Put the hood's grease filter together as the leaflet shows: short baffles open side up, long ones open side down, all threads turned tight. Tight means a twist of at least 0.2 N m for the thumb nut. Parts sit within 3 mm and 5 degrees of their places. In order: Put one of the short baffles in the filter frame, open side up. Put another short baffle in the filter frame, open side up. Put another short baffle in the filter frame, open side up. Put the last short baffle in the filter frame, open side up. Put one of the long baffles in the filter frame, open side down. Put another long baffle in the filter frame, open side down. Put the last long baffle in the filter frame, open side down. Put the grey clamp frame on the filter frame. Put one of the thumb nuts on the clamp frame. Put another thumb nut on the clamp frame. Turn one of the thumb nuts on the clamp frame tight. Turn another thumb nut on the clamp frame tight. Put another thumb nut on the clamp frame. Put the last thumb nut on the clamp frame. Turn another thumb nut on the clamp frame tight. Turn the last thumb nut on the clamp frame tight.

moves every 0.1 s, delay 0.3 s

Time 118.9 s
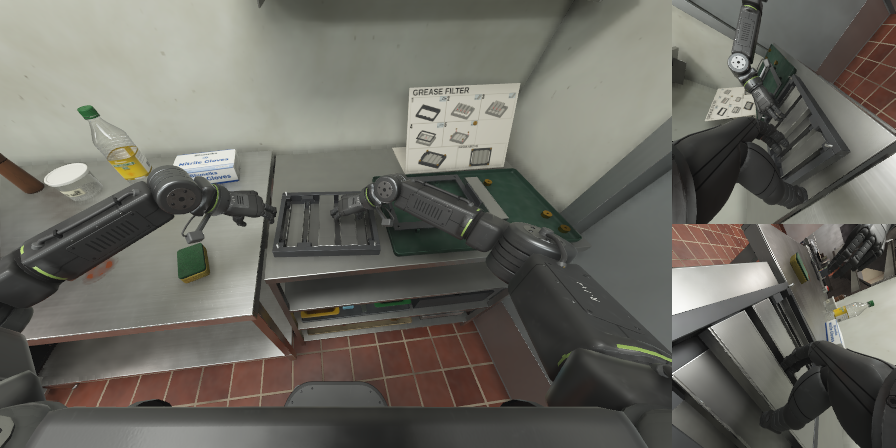C551 R510636367497594534400498496054t513505605i520572606m505572605r492535549l481535544e582583300 L450610343491594533403500475054t512494605i520428605m505428605r491466556l482467550e382574270 E500550

R501497499l500499500
R501493499m501501500
R501485499
R501476499t500501500r500500502l501500501
R501468494m499500500
R501462487l501499505
R501462476r500500502l500499504e520481497
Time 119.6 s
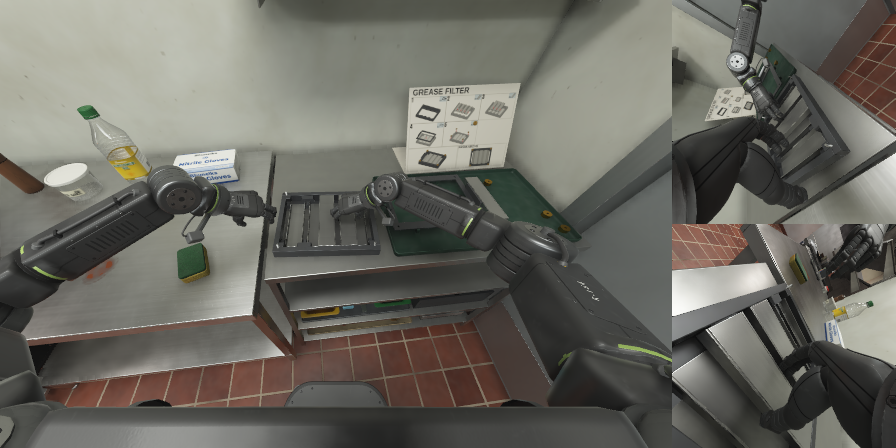C551 R510635367497594534400498496054t513505605i520572606m506573605r492534549l481534544e582583300 L450610343491594533403500475054t512494605i520428605m505428605r491466556l482467550e382574270 E500550

R500463465
R500469462r500500502
R500477465r500500502l500500501
R501485475
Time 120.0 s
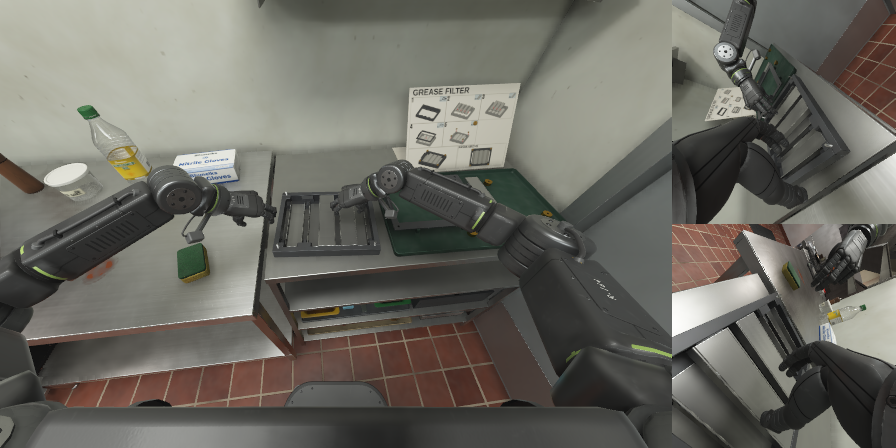C551 R510624365497594535400498497054t513506604i520572606m505573605r492534552l482533548e586578300 L450610343492594533403500475054t512494605i520428605m505428605r491466556l482467550e382574270 E500550

R501492485r500500502
hold
hold
hold
